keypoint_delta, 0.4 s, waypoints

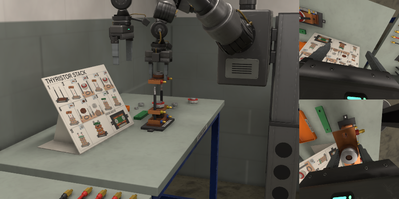R 38 276 1652, -1 100 0, 94 0 -34, 54. L -96 159 1365, 0 100 0, -32 0 -95, 110. Base. Camera 487, 0 22 98, 100 0 0

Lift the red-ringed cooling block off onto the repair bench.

R559483644512500497493499504 L500500500 B500500500
